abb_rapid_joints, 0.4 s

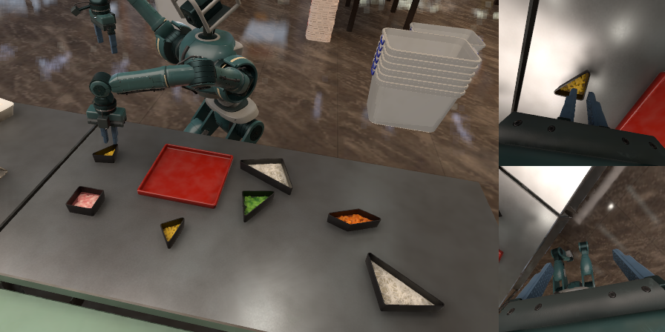R joints 151 36 -118 96 -43 99 -128, 378 -175 255, 0 0 -100, 0 -100 0, 110. L joints 123 23 -126 74 -54 77 -94, 555 159 80, 3 -4 -100, -75 66 -5, 20. Torso joints 255. Base. Camera 892 1172 837, -54 -54 -65, -75 66 7
T_ROB_R: MoveAbsJ [150.8,36.3,-117.6,96.4,-42.8,98.7,-128.2], vmax, fine, tool0;
T_ROB_R: g_MoveTo 110.0;
T_ROB_L: MoveAbsJ [122.5,23.4,-125.9,73.5,-54.2,77.2,-94.0], vmax, fine, tool0;
T_ROB_L: g_MoveTo 19.7;
Set_torso [255.0];
Set_base [0.0,0.0,0.0];

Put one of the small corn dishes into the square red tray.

T_ROB_L: MoveAbsJ [119.2,26.0,-124.2,75.7,-58.4,75.6,-92.5], vmax, fine, tool0;
